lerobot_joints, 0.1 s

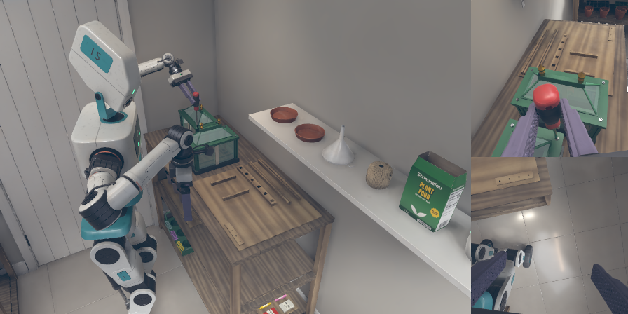R joints 158 73 -129 119 -61 106 -137, 320 -350 342, 0 0 -100, 0 -100 0, 128. L joints 80 104 -69 89 -46 79 -60, 399 493 319, 49 -56 -67, -73 -68 3, 32. Torso joints 391. Base. Camera 340 -1297 1159, 12 82 -56, 99 -15 0
{"right_j1.pos": 158.3, "right_j2.pos": 73.0, "right_j3.pos": -128.7, "right_j4.pos": 118.9, "right_j5.pos": -61.4, "right_j6.pos": 105.8, "right_j7.pos": -136.5, "right_grip.pos": 100, "left_j1.pos": 80.3, "left_j2.pos": 104.2, "left_j3.pos": -69.3, "left_j4.pos": 89.4, "left_j5.pos": -45.5, "left_j6.pos": 78.7, "left_j7.pos": -60.3, "left_grip.pos": 25, "t1.pos": 391.4, "forward.pos": 0.0, "left.pos": 0.0, "turn_left.pos": 0.0}

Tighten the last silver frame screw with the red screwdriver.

{"right_j1.pos": 158.2, "right_j2.pos": 72.7, "right_j3.pos": -128.7, "right_j4.pos": 118.8, "right_j5.pos": -61.3, "right_j6.pos": 105.7, "right_j7.pos": -136.5, "right_grip.pos": 100, "left_j1.pos": 80.1, "left_j2.pos": 103.1, "left_j3.pos": -69.7, "left_j4.pos": 88.0, "left_j5.pos": -45.5, "left_j6.pos": 80.0, "left_j7.pos": -62.8, "left_grip.pos": 0, "t1.pos": 391.1, "forward.pos": 0.0, "left.pos": 0.0, "turn_left.pos": 0.0}
